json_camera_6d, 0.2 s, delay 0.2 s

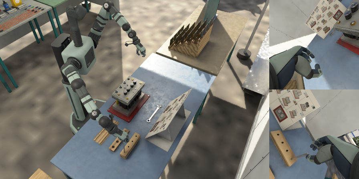R -71 320 1359, 4 68 73, 95 19 -24, 24, tips 12 21 104, 20 58 106, 5 58 106, -8 34 56. L 54 -284 1815, 2 68 74, -82 -41 40, 14, tips 14 -21 90, 14 -59 91, 5 -36 62, -8 -34 56. Base. Camera 1428, -1 -68 -74
{"right": {"position": [-0.071, 0.320, 1.359], "rotation": [0.304, -0.707, 0.639, 0.952, 0.195, -0.237], "gripper": 0.024, "thumb": [0.012, 0.021, 0.104], "index": [0.020, 0.058, 0.106], "middle": [0.005, 0.058, 0.106], "ring": [-0.008, 0.034, 0.056]}, "left": {"position": [0.054, -0.284, 1.815], "rotation": [-0.573, 0.610, -0.548, -0.820, -0.411, 0.399], "gripper": 0.014, "thumb": [0.014, -0.021, 0.090], "index": [0.014, -0.059, 0.091], "middle": [0.005, -0.036, 0.062], "ring": [-0.008, -0.034, 0.056]}, "base": [0.000, 0.000, 0.000]}

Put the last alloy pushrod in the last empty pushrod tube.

{"right": {"position": [-0.072, 0.336, 1.373], "rotation": [0.304, -0.707, 0.639, 0.952, 0.194, -0.237], "gripper": 0.024, "thumb": [0.013, 0.021, 0.104], "index": [0.020, 0.058, 0.106], "middle": [0.006, 0.058, 0.105], "ring": [-0.008, 0.034, 0.056]}, "left": {"position": [0.054, -0.284, 1.815], "rotation": [-0.573, 0.610, -0.548, -0.820, -0.412, 0.398], "gripper": 0.014, "thumb": [0.014, -0.021, 0.090], "index": [0.014, -0.058, 0.092], "middle": [0.005, -0.036, 0.062], "ring": [-0.008, -0.034, 0.056]}, "base": [0.000, 0.000, 0.000]}
